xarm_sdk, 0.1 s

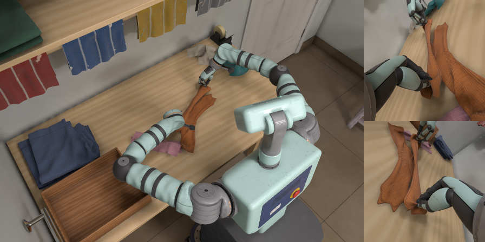R 626 -230 864, 0 0 -100, 17 98 0, 0, tips 11 34 104, 18 37 104, 3 41 105. L 515 24 863, 0 0 -100, -77 64 0, 0, tips 9 -35 104, 18 -39 104, 2 -43 106. Base. Camera -115 496 2052, 44 -35 -83, -60 -80 2
right.set_servo_cartesian([626.2, -230.0, 864.1, 180.0, 0.1, 170.0])
right.set_gripper_position(0)
right.move_thumb(10.6, 34.1, 104.2)
right.move_index(17.7, 37.2, 103.8)
right.move_middle(2.8, 41.1, 104.9)
left.set_servo_cartesian([515.1, 24.3, 863.3, 179.8, 0.1, -129.6])
left.set_gripper_position(0)
left.move_thumb(9.4, -34.8, 103.9)
left.move_index(17.8, -39.1, 104.5)
left.move_middle(2.5, -43.2, 106.4)
base.move(0.0, 0.0, 0.0)

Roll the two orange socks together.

right.set_servo_cartesian([612.5, -236.6, 855.4, 180.0, 0.1, 170.0])
right.set_gripper_position(1)
right.move_thumb(17.7, 67.4, 84.5)
right.move_index(13.7, 17.1, 90.8)
right.move_middle(4.3, 30.0, 98.3)
left.set_servo_cartesian([501.2, 17.9, 854.9, 179.8, 0.1, -129.6])
left.move_thumb(17.4, -67.7, 84.3)
left.move_index(14.7, -17.4, 91.6)
left.move_middle(4.4, -29.2, 98.4)
